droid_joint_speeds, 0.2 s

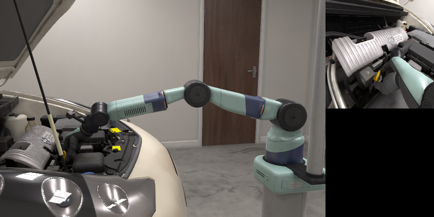R joints -83 76 0 25 -26 41 77, 162 878 812, -20 37 -91, 87 48 0, 7, tips 16 30 124, 15 62 126, 7 44 65, -10 42 58, -21 41 53. Camera -1082 713 1211, 97 -18 -17, -19 -98 0

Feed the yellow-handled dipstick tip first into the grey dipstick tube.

[-0.01, 0.02, -0.01, 0.02, 0.00, -0.03, 0.02, 0.93, -0.002, -0.026, 0.006, -0.001, 0.018, 0.005, 0.000, 0.003, -0.010, 0.001, 0.001, -0.005, -0.002, 0.003, -0.007]
